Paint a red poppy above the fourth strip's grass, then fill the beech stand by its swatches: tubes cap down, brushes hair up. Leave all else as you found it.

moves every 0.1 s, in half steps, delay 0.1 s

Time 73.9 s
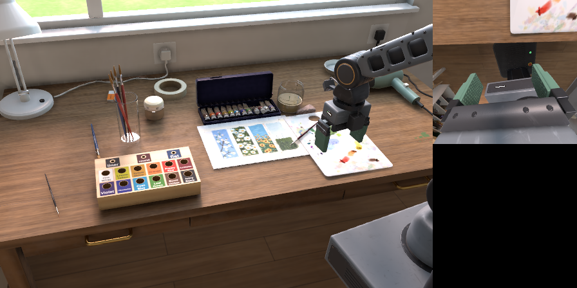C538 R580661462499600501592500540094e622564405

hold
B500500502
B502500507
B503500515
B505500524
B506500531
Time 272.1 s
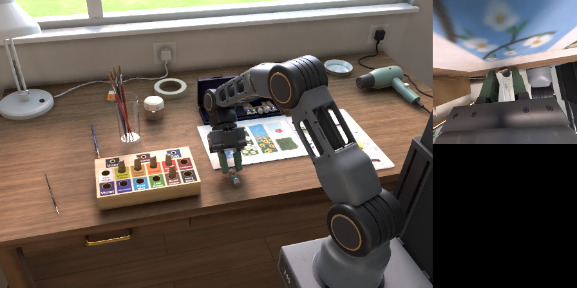C538 R517696474520561423597500525027e545619454

R500500500485500495500
hold
hold
R502500499500500500473
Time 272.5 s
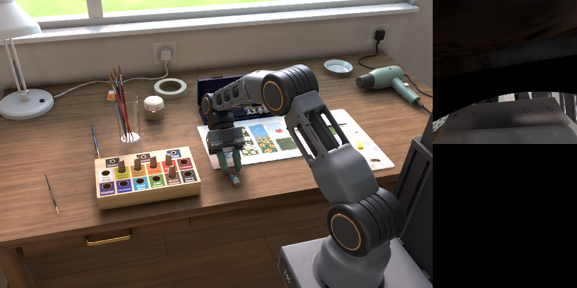C538 R517696474522553418597500525027e544622456

hold
R500500500
hold
hold
hold
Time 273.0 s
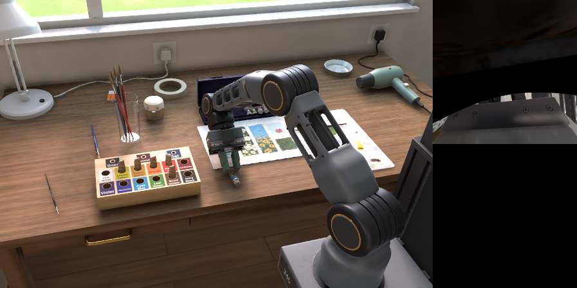C538 R517696474522553418597500525016e544622456

hold
hold
R500498500503500501500
R500492500508500502500
R501480497515500505500
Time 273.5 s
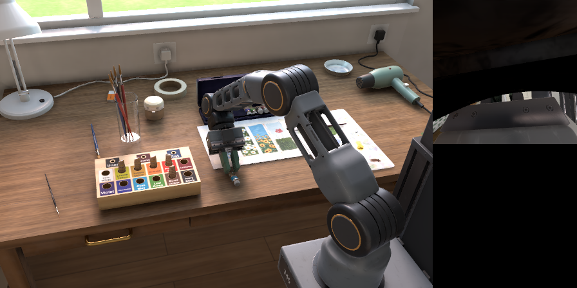C538 R517695474522554419597500525015e545621455

R497466488526500507500
R491458475533500507500
R476460449534500509500
R462468427532500508500
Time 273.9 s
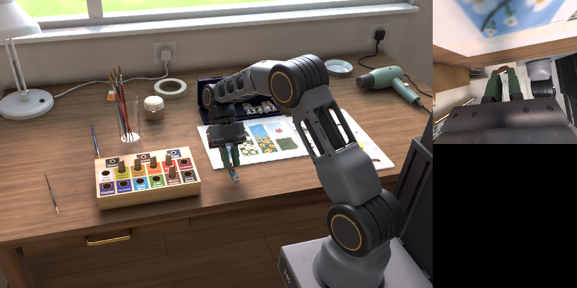C538 R516688470519570431597499525015e548607444

R446474420534500509500
R433476426543500511500
R420474440551500512500
R409472452557500515500
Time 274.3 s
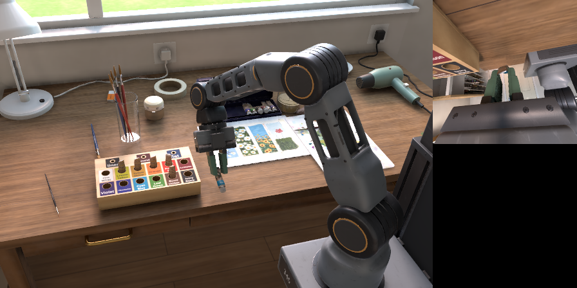C538 R504683454513587453597499525015e551596425

R403474465561500517500
R403472472564500518500
R403470482564500518500
R402470496564500518500
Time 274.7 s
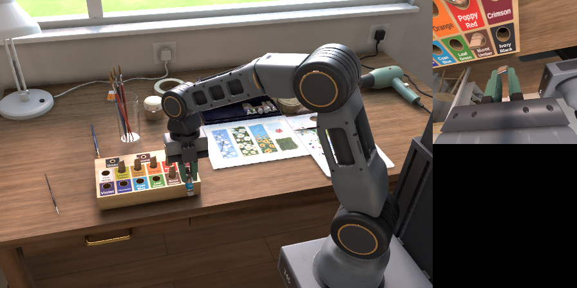C538 R484677447502600496597499525015e551592413

R403472513564500518500
R407476522563498516500
R423492521552498514500
R443508518540500510500
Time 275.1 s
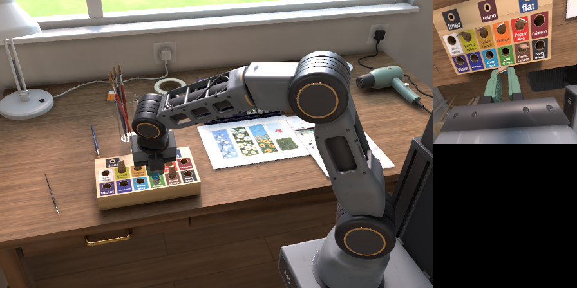C538 R464671449490591540597499525015e544595409

R470520512523500506500
R490524507
R502516503
R501506502
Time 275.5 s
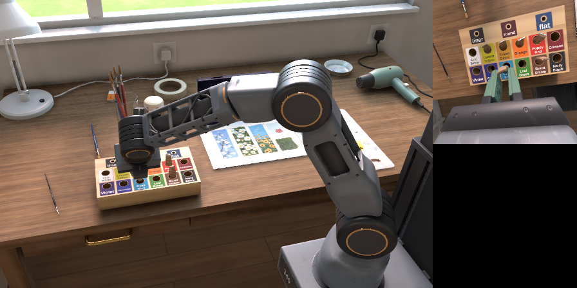C538 R459675450487585552597500525015e540597409

hold
hold
R499506506
R498510508
R496512512
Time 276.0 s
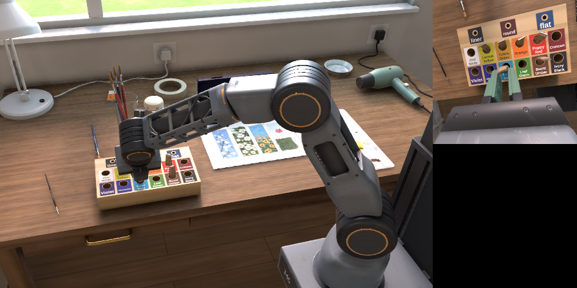C538 R458676451487585552597500525015e539598409

R497508514
R499508510
R501510502
R501518497
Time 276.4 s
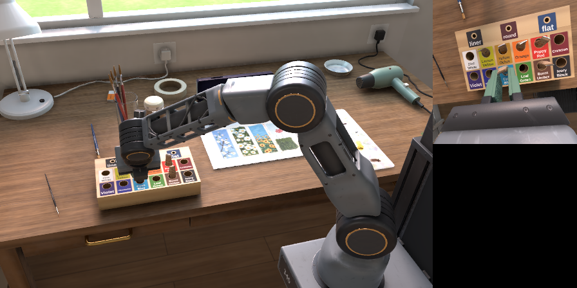C538 R458678453487585552597500525015e538598410

R501522497
R501520497
R502522499
R500520500
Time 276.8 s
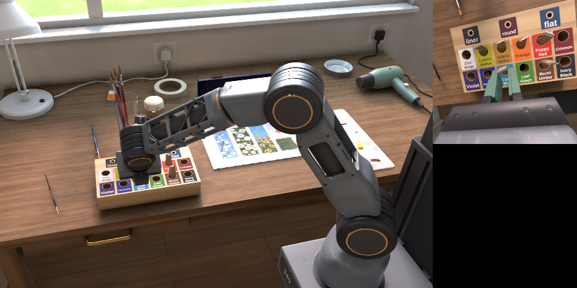C538 R458682453487585552597500525015e537599410

R500518500
R500512500
hold
hold
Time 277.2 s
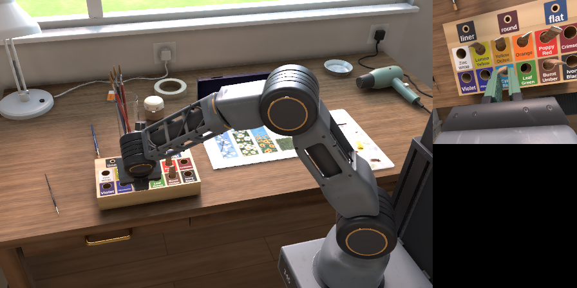C538 R458686453487585552597500525015e536600410

hold
R500500500500500500510
hold
hold
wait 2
